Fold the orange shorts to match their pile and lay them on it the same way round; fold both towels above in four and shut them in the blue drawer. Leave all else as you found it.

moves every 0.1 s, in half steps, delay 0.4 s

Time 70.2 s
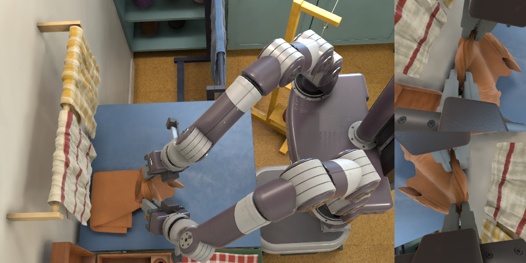C566 R454766343444583498420445475008e537711391 L454773327442559556580555525011e544706317

hold
hold
hold
hold
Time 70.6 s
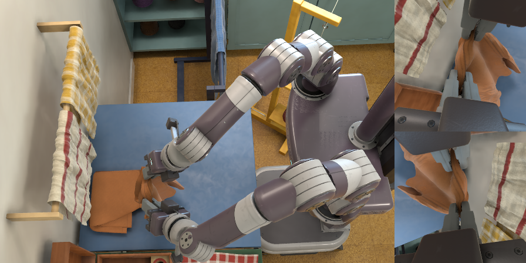C566 R454766343444583498420445475008e537711391 L454773327442559556580555525011e544706317

hold
hold
hold
hold
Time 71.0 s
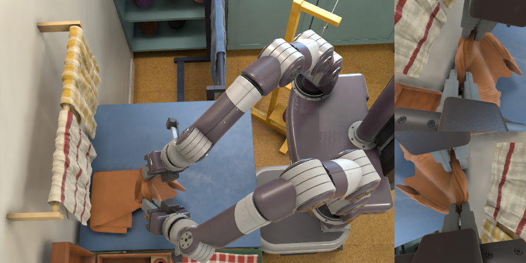C566 R454766343444583498420445475008e537711391 L454773327442559556580555525011e544706317

hold
hold
R505502508 L505502508
R507506513 L507508513
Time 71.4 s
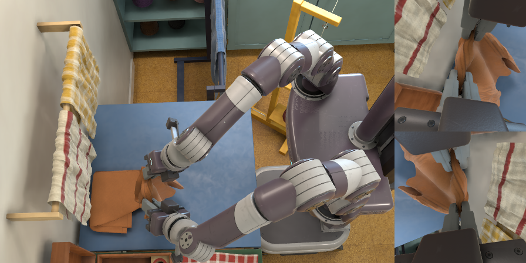C566 R454766343444583498420445475008e537711391 L454773327442559556580555525011e544706317

R508512517 L507512515
R508514517 L507514515
R509518515 L509518515
R511520515 L511520515500500498500
R518524516498504496500 L515524515498502496500
